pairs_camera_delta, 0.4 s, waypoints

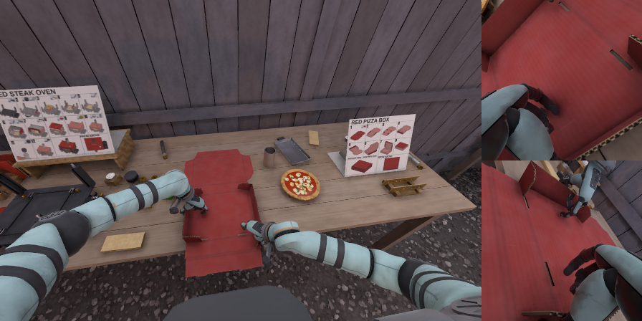R 39 282 671, -8 66 75, -72 -56 42, 40, tips 12 3 98, 13 75 98, 5 37 62. L -195 217 733, -38 73 57, -88 -9 -47, 41, tips 12 -3 98, 12 -76 98, 5 -37 63. Base. Head -8 44. Camera 696, 0 -71 -71

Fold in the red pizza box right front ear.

R: position x=-23 y=-42 z=+23 rotation rx=+0.4 ry=+12.7 rz=+12.7 thumb thumb_x=+0 thumb_y=+0 thumb_z=+0 index index_x=+0 index_y=+0 index_z=+0 middle middle_x=+0 middle_y=+0 middle_z=+0 | L: position x=-1 y=+2 z=+1 rotation rx=-0.2 ry=-0.3 rz=+0.2 grip=+2 thumb thumb_x=+1 thumb_y=+0 thumb_z=+0 index index_x=+0 index_y=-5 index_z=+0 middle middle_x=+0 middle_y=+1 middle_z=+0 | base forward=+0 left=+0 turn_left=+0.0
